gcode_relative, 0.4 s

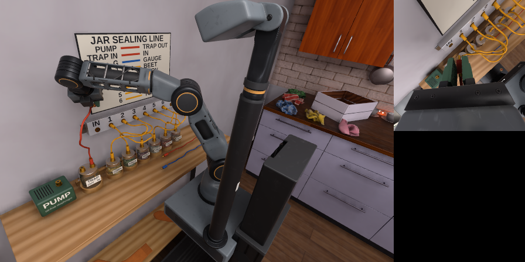R 503 263 423, 48 -43 -76, -58 -81 10, 14. Base. Camera -214 551 757, 51 -68 -53, -76 -65 10

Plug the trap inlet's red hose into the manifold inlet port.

G91 G1 X45.9 Y-2.8 Z10.4 A-8.9 B-1.4 C13.7 S0.3
